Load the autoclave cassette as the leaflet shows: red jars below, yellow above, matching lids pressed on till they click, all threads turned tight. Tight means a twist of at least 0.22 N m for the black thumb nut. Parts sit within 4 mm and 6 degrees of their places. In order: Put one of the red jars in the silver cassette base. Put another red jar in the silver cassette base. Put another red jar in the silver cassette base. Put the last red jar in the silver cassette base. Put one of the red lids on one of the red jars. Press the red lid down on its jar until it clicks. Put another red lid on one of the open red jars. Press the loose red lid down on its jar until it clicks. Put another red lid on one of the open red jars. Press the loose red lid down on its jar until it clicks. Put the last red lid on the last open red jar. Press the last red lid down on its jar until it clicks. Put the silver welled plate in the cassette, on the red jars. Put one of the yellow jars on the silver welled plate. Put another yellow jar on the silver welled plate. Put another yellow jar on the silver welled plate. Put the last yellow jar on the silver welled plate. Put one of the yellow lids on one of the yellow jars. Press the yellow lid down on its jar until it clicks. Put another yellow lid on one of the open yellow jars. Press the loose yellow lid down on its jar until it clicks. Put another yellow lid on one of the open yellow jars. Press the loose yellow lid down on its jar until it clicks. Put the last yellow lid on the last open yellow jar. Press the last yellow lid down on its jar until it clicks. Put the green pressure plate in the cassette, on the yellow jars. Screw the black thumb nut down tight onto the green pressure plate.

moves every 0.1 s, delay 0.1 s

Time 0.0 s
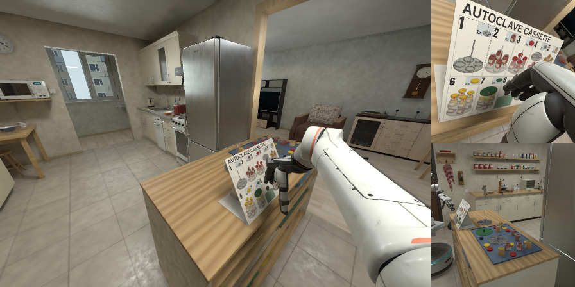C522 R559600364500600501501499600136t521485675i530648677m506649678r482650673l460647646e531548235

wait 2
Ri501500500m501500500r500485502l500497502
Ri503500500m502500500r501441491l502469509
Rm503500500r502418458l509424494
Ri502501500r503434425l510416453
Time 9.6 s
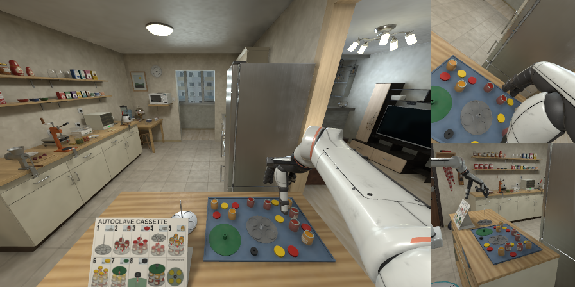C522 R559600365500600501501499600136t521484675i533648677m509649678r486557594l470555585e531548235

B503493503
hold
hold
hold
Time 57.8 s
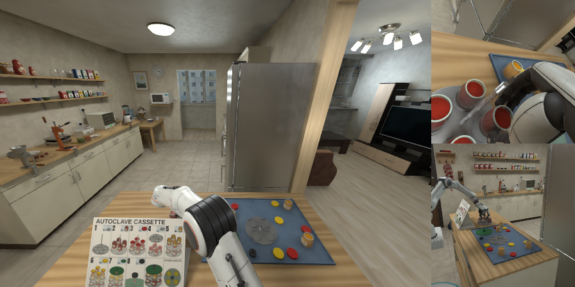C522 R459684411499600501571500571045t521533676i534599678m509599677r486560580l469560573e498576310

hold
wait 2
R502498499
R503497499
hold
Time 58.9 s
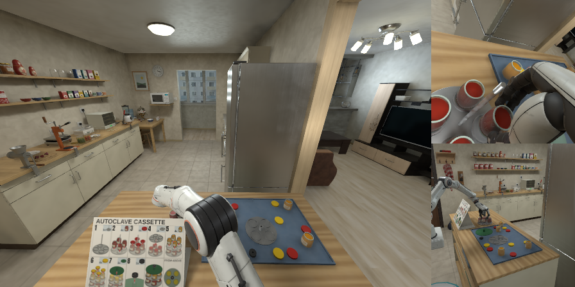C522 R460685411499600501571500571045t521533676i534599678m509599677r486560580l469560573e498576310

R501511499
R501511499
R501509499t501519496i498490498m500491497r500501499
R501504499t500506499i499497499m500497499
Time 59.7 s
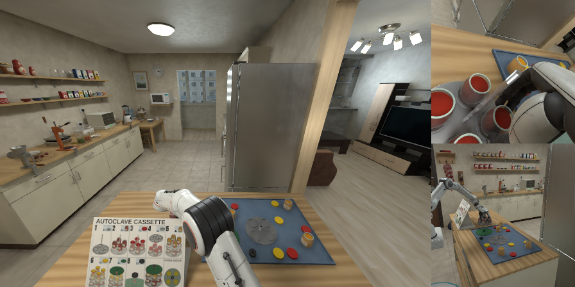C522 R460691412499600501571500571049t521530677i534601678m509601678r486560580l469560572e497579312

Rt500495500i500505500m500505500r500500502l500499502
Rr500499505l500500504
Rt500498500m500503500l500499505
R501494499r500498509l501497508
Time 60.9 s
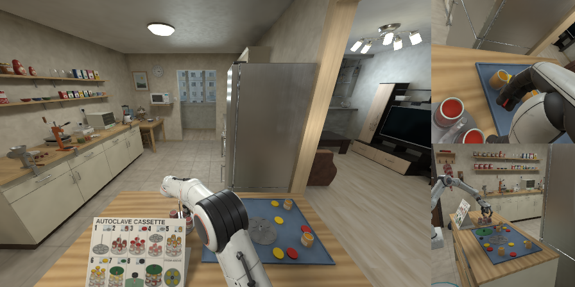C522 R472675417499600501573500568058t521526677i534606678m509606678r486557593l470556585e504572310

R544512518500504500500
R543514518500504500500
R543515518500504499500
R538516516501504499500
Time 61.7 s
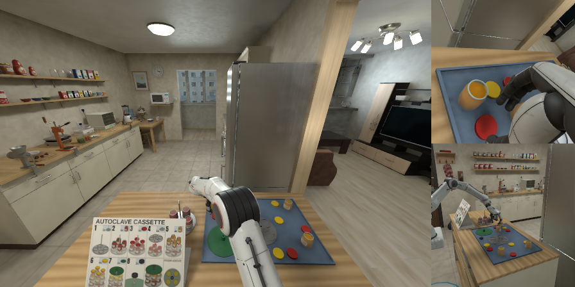C522 R502689430499600500580501560058t521526677i534606678m509606678r486557593l470556585e514577320

hold
hold
hold
R500500499
R500504499
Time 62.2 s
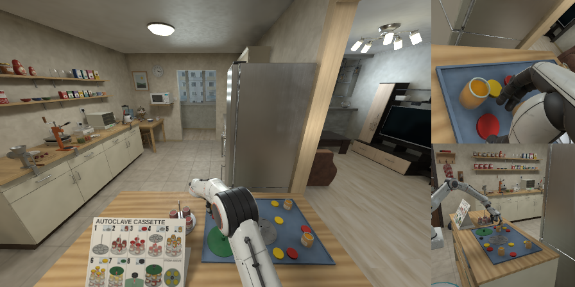C522 R502691430500600501580500560058t521526677i534606678m509606678r486557593l470556585e513578321

R500510499
R500515499
R501518499
R501515499
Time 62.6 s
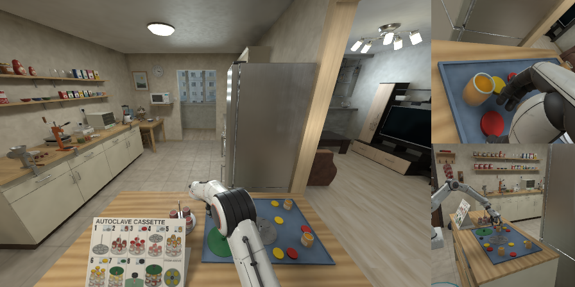C522 R501696430500600501580500560058t521526677i534606678m509606678r486557593l470556585e513580323

R501512498t500503500i500498500m500498500
R501507499t500505500i500496500m500495500
R501503499t500505500i500496500
Rt500504500i500496500m500495500
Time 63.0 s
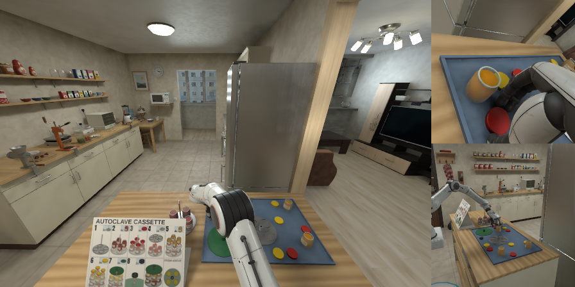C522 R501701430499600501580500560053t521529677i534603678m509603678r486557593l470556585e512582324

Rt500505500i500496500m500495500
Ri500496500m500495500
Rt501500500i500496500m500501500
R502500499i500496500
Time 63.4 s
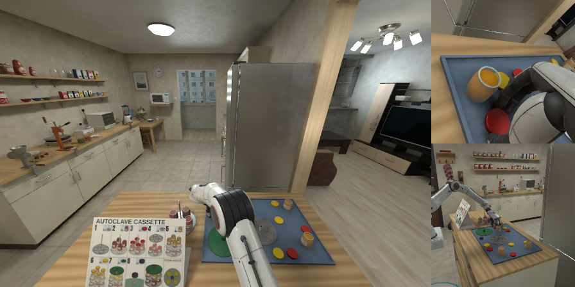C522 R501700430499600501580500561047t521530677i534598678m509598678r486557593l470556585e512582324

R501494499t501504499i500501500m500498499
R500484498t501509499i500499500m500496499r499500498l500500497
R496469496500501499500r500500496l500500496
R490458494500502500500t500506499i499497499r500500496
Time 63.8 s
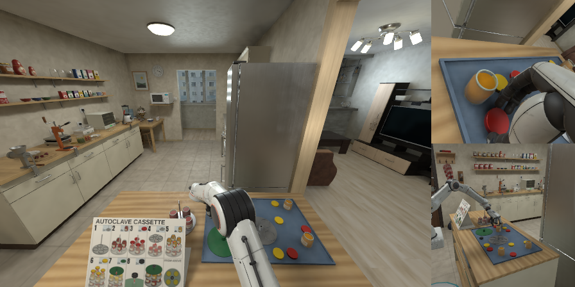C522 R501696430500600501580500560046t522532677i534599678m509599678r486557592l470556583e512581323

R481455490500503500500i499496499m500496499r500500496l501501496
R474460485500505500500r500500496
R467469479500507500500r500501496l501501497
R462476475499507500500r500501497l500501497
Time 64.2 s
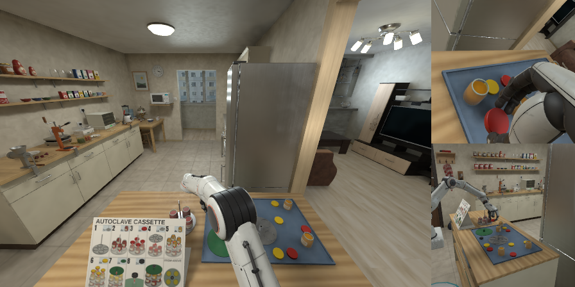C522 R492679425499600502583500555045t521531677i534598678m509598678r486557587l470557578e510575317

R459484473499508500500
R458490472499508500500r499502498l500501498
R457495472499508500500
R455498474499508500500
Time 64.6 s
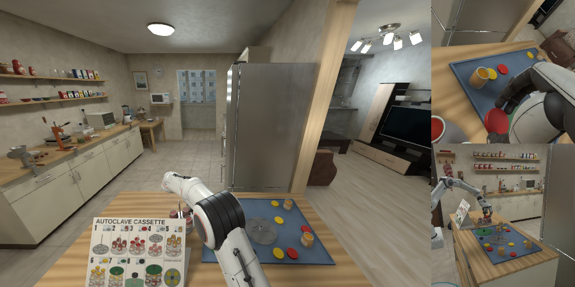C522 R474673414500600501589500545045t521531677i534598678m509598678r486559583l470558575e503575313

R453499478499509500500
R453499483499509501500
R456499488499507501500
R460499494499506500500
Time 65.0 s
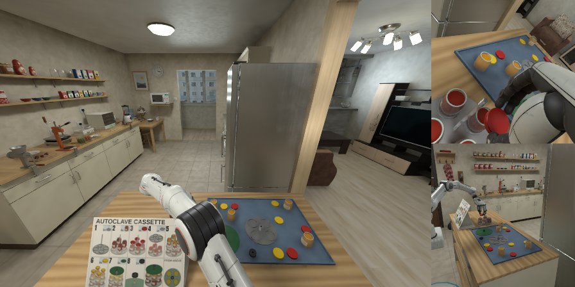C522 R453672406500600501594500533045t521531676i534598678m509598678r486559583l469558575e492584313

R468503497499505501500
R478508498500504501500
R490507500
hold
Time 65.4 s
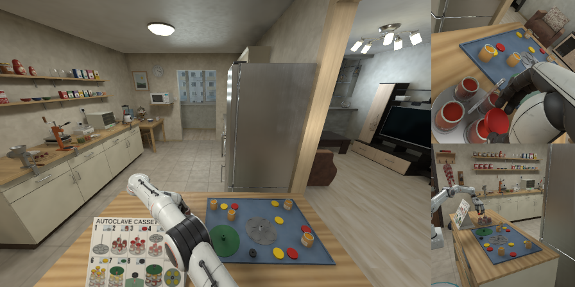C522 R441674405500600501597500526045t521531676i534598678m509598678r486559583l469558575e483600316

hold
hold
R501499499500500501500
R501503498
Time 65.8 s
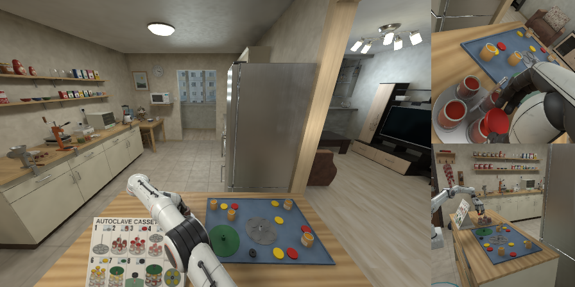C522 R441674405500600501596500526045t521531676i534598678m509598678r486559583l469558575e482602317

R502507498
R502512498
R502514499
R502515498
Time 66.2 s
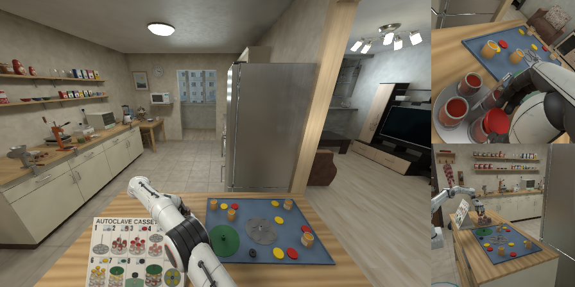C522 R441679405499600501596501526045t521531676i534598678m509598678r486559583l469558575e482602317

R501513498t499506499r500501499
R501510498500500500500
R501507499t499504500i500498500m500498500
R501504499t501501500i500499500m500499500r500499500
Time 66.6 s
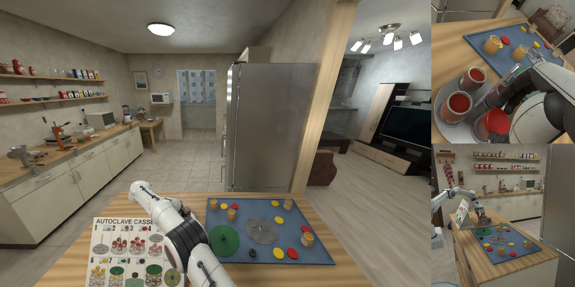C522 R441684405500600500596500526045t520531676i534598678m509598678r486560582l469558575e482603317

Rt501499500i500501500m500501500
Rt501499500m500502500
Rt500498500i500502500m500502500
Rt500498500i500503500m500503500
Rt500497500i500504500m500503500
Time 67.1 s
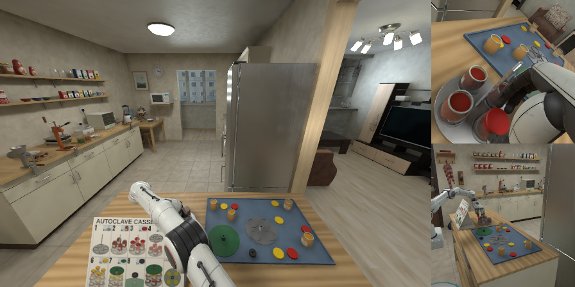C522 R441685405499600500596500526050t521529677i534600678m509600678r486559583l469558575e482604317

Rt500499500i500504500m500504500r500499503l500499502
R502497499m500503500r500500505
R502492499t501501500r500500506l501496505
R502488499500500501500r500500505l501497505
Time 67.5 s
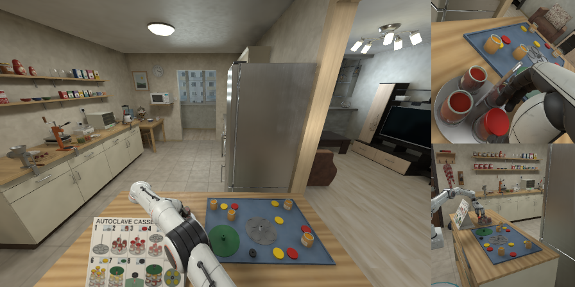C522 R441685405499600500596500526056t521527677i534604678m509604678r486558587l469557577e482604317

R501490499l501498504
Rt500504500i500497500m500497500r500499504l500501504
R501499500t500509500i500491500m500492500
R502499501t500512500i500488500m500488500l500501502
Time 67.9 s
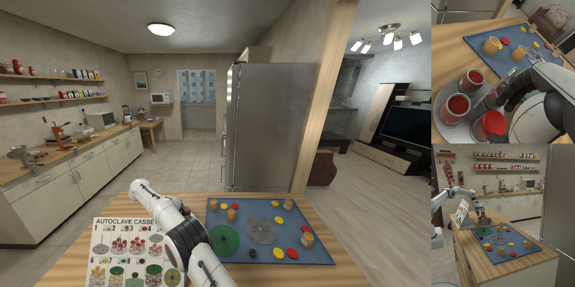C522 R441682405499600500596501526051t521530677i534603678m509603678r486558592l470555583e482602317

Rt500511500i500487500m500488500
R502499500t500511500i500488500m500488500
Rt500509500i500494500m500495500
R501500499t500503500i500496500m500495500
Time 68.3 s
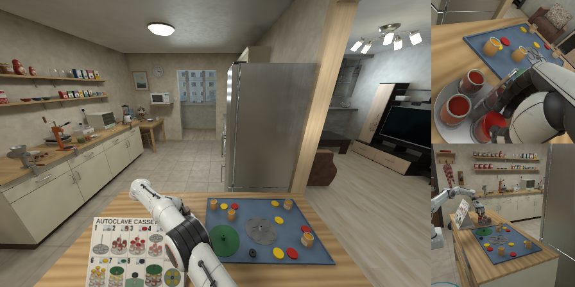C522 R441682405499600500596501526020t522545677i534586678m509587678r486557593l469555584e482603317

R501503499m500499500
R501507499t500503499i499496499m500497499r500500498l501500499
R501509498t500505499m500497499r500500496l501501496
R501512498r500500496
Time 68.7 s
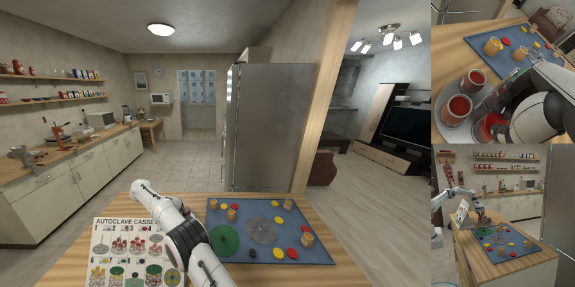C522 R441683406498600501596501526015t521547677i534584678m509584677r486557592l470555583e482603318

R501514498t501505499r500500496l501501496
R502516498m500499500r500500496l500501497
Rr500501496l500501497
Rr500501496l500501497
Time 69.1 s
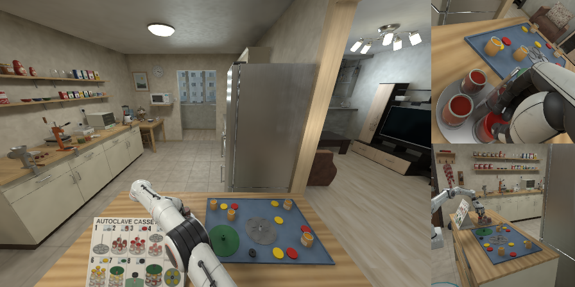C522 R440683406498600502596502526012t520549676i533583678m509582677r486557587l470557578e482603318

hold
Rt502504499r499502498
hold
R502515497l500500499
R502507497t502503499i500499500m500501500r500500502l501499501
R504497497t501499500i500502500m500504500r500498507l501497504
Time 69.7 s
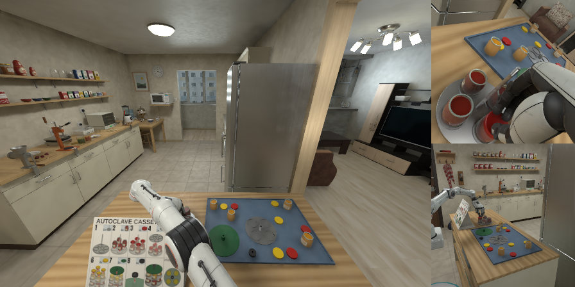C522 R440683406498600502596502526012t520549676i533583678m509581677r486560583l469558575e482603318

R509479498498498500500t500496501i500505500m500506501r500499505l501497505
R517460501499496500500t500495501l501497504
R530459504500492500500t500491501i500508501m500508501r500500503l500500502
R541473507500488500500t500487500i500512500m500512500l501500502
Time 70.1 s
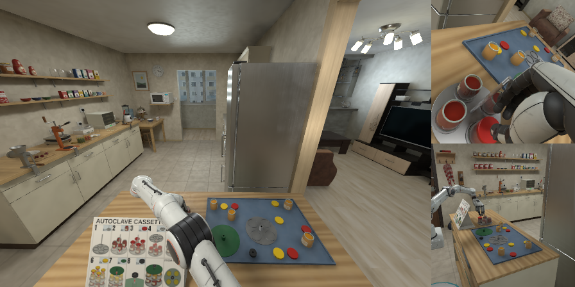C522 R444674406498600500596502529019t521547676i533587678m509587678r486558589l470554581e485596316

R549484511500486500500t500484500i500516500m500516500r500500503l501501502
R551492514500486500500t500487500i500513500m500513500r500500503l500501502
R551499517500485499500r500499502
R550503520501485499500l500501501
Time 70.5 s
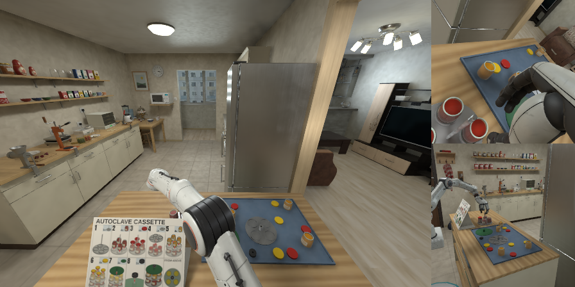C522 R464667411498600499588502548053t521529677i533604678m509604678r486558592l470555583e499576311

R550506523501485500500
R548508524501485500500
R547510525501486500500
R546512526501486500500
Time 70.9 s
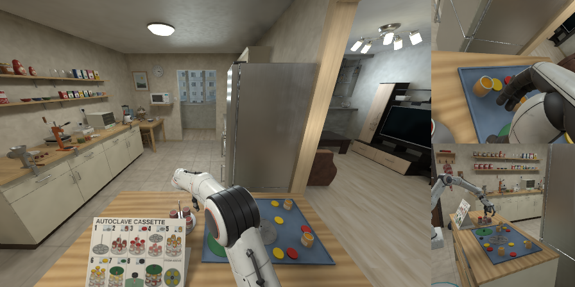C522 R485670421499600499574502567058t521526677i533606678m509606678r486557594l470556584e511568310

R546512527501485500500
R546512528501485500500
R546511528502486500500
R546511528502486500500
